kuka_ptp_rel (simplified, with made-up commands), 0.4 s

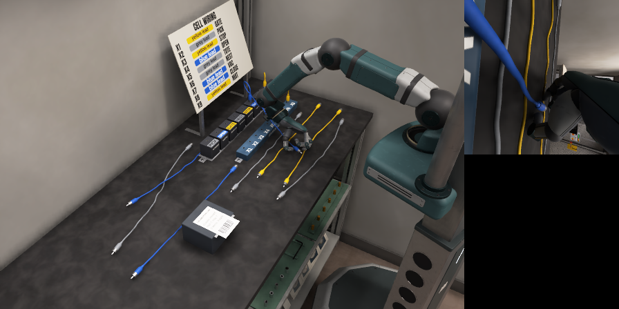R joints -11 72 70 92 124, 461 96 2, -53 41 -74, -61 -79 0, 17, tips 17 25 106, 17 70 107, 6 44 74. Torso joints 730. Base. Camera -352 1096 1027, 59 -50 -63, -64 -77 0

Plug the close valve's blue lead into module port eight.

PTP_REL {A1 -0.01, A2 0.06, A3 -0.05, A4 -0.01, A5 0.01}
GRIP(17.0)
